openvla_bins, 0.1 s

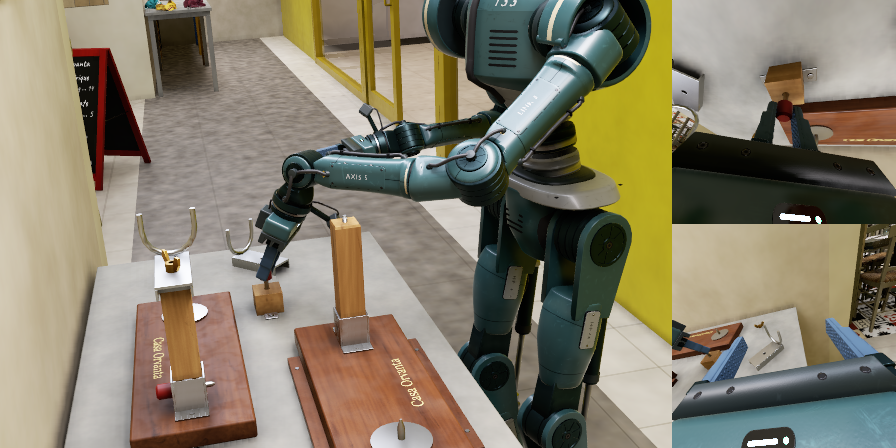R -42 -129 1762, -95 26 -15, -23 -30 93, 110. L -126 83 1490, -35 84 41, -23 34 -91, 21. Base. Camera 1477, -6 -94 -34

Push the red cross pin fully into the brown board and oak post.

128 128 128 128 128 128 255 128 121 125 128 128 128 0 128 128 128
